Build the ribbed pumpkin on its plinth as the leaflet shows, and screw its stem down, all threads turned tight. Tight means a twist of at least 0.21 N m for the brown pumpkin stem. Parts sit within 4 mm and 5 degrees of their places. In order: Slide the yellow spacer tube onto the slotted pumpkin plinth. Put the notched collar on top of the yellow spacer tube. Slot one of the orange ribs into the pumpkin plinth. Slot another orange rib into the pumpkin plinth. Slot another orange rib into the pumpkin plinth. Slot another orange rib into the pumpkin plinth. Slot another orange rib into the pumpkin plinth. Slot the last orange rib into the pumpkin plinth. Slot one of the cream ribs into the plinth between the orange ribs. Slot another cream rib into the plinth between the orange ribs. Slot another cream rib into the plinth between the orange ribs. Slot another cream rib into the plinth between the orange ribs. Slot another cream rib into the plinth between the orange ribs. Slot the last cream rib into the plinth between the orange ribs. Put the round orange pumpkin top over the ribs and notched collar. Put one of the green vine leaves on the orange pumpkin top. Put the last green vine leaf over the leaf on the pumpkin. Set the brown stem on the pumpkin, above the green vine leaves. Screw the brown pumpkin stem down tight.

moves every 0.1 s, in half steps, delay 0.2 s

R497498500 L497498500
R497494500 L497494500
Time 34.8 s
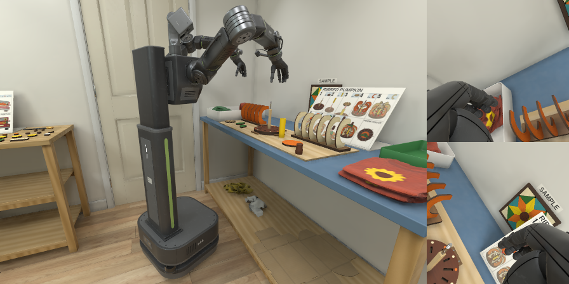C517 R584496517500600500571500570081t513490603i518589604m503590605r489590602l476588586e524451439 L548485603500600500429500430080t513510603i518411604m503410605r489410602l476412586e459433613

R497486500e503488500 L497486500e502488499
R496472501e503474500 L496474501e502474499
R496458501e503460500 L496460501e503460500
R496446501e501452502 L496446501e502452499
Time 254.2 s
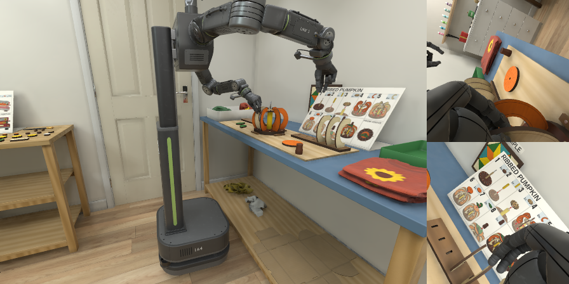C517 R610506455500600500575500566024t513521604i520557605m505557605r491533556l482533550e526451411 L564538533545589501469515594000t512468604i519456605m505455605r491464547l482465543e495504615

L502498499503498500500
L500502500
L497504502500500500500
hold
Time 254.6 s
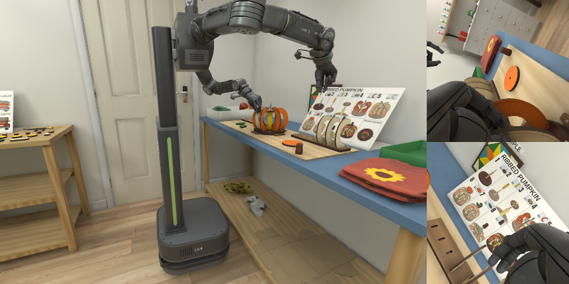C517 R611506455500600500575500567024t513521604i520557605m505557605r491533556l482533550e526451411 L565538533545589502468514594000t512468604i519456605m505455605r491464547l482465543e496504615

hold
hold
L500500503
L498498501
L500496500501500502500
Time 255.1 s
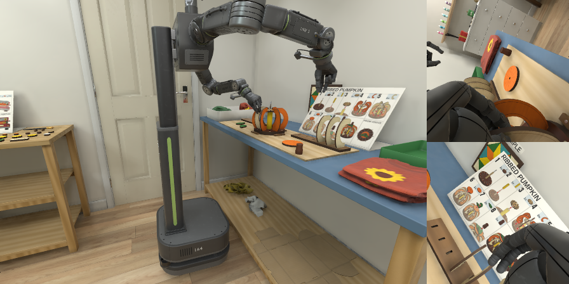C517 R610506455500600500575500567024t513521604i520557605m505557605r491533556l482533550e526451411 L564538533545589501469514594000t512468604i519457605m505455605r491464547l482465543e496504615

L500498497503500500500
L500502500
L497504502500500500500
hold
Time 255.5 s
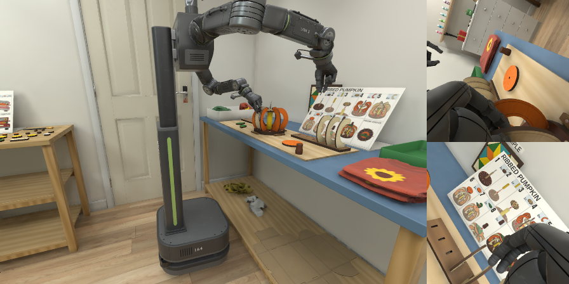C517 R611506455500600500575500567024t513521604i520557605m505557605r491533556l482533550e526451411 L565538532544590502468513594000t512468604i519457605m505455605r491464547l482465543e496504614

hold
hold
L498500501
hold
hold
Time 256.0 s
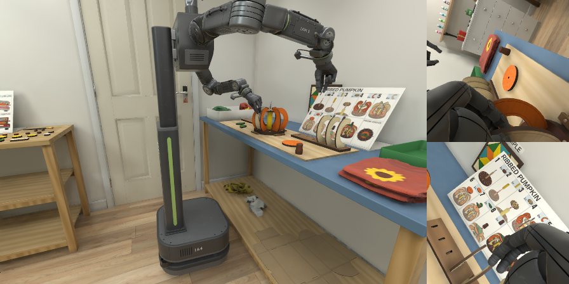C517 R610506455500600500575500567024t513521604i520557605m505557605r491533556l482533550e526451411 L565538533544590502468513594000t512468604i519456605m505455605r491464547l482465543e496504614

L501500502498500504500
L504500505498500507500
L508502507496500508500
L508504507496500508500t505474487i497516491m499514492
L506504505498500507500t501491497i499506498m500505498
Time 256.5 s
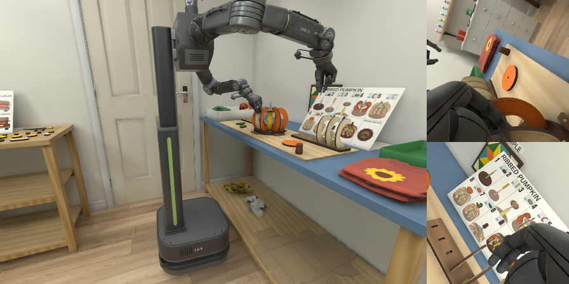C517 R610506455500600500575500567024t513521604i520557605m505557605r491533556l482533550e526451411 L565539533542591502468513594000t512468604i519456605m505455605r491464547l482465543e497503614

L501504502t500501500i500499500m499500500
Lt500501500m499499500
Lt500501500i500498500m500498500
Lt500501500i500498500m500498500
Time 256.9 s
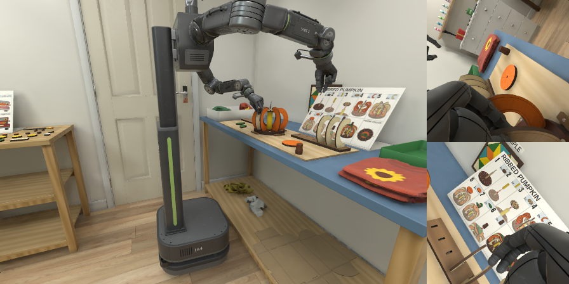C517 R610506455500600500575500567024t513521604i520557605m505557605r491533556l482533550e526451411 L567539533538592500468513594002t512470604i519456605m505455606r491464547l482465543e499502615

Lt501504500i500494500m500494500r500501501l500501501
Lt501505500i500494500r500500503
L496496501t501503500r500501503l500502504
L491484502r500502504l500501503
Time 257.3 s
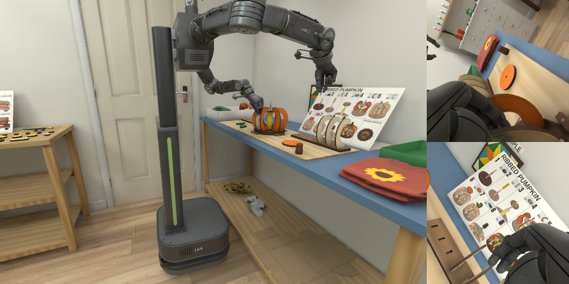C517 R611506455500600500575500566024t513521604i520557605m505557605r491533556l482533550e526451411 L567540533538592500468513594007t512472604i519453605m505452606r491464547l482465543e499502614

L486466501t500499500i501499500r500502505l501501505
L480438500502496499500r500501504
L479418493505490496500t500501500i501499500m501499499r500500503l501500503
L489426473514470489500t500501500i500499500
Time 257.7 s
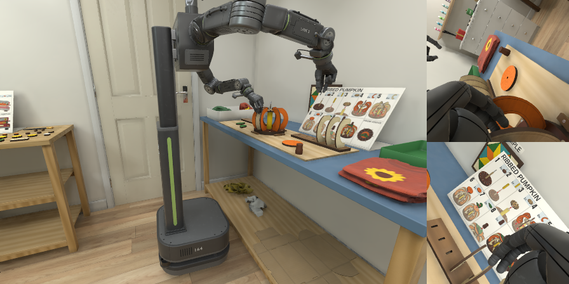C517 R610506455500600500575500567024t513521604i520557605m505557605r491533556l482533550e526451411 L566537533538592500468513594014t512475604i519448605m505447606r491466552l481467547e498502615

L502448448525450480500r500500501l500500501
L510484431533436477500
L515508428533434477500e493546328
L510524441528448481500e467540341
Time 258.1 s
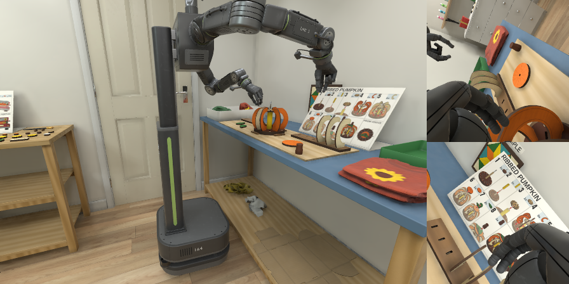C517 R610506455500600500575500566024t513521604i520557605m505557605r491533556l482533550e526451411 L564526530542590513455508589016t512475604i520447605m506447605r491466555l482467550e500505608

L504526459521464488500e456530375
L498518481512480493500e470516425
hold
L497502500
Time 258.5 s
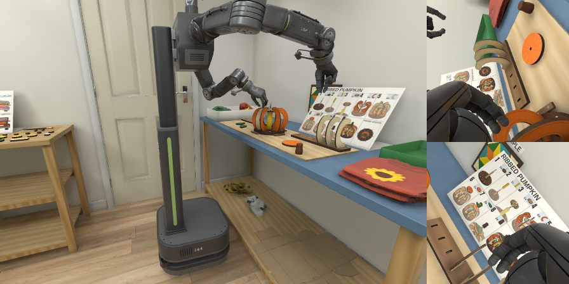C517 R611507454500600500575500567024t513521604i520557605m505557605r491533556l482533550e526451411 L567528520542580542428501570016t512475604i520447605m506446605r491466555l482467550e496512581

L497500500502500499500
hold
L498502501
L502508506
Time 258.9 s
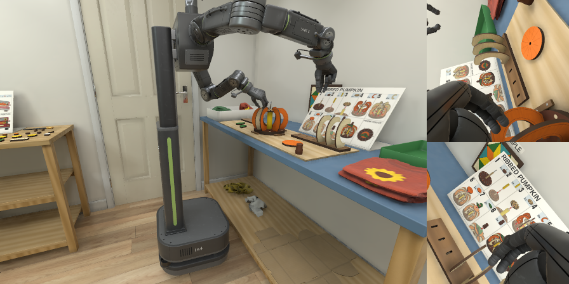C517 R611506455500600500575500567024t513521604i520557605m505557605r491533556l482533550e526451411 L566529519541578546426500567016t512475604i520447605m506446605r491466555l482467550e494513577

L507518512e512494516
L513528520e520490525
L517534522t500498500i500503500m500502500e509496521
L517534522t500496500i500505500m500504500
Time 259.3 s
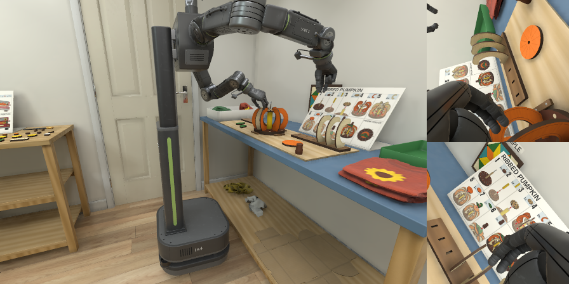C517 R610506455500600500575500567024t513521604i520557605m505557605r491533556l482533550e526451411 L567531520542578547426500567016t512475604i520447605m506446605r491466555l482467550e495513578

L513528517498500501500
L507516512t500496500i500505500m500504500
Lt500496500i500505500m500504500
Li500505500m500504500
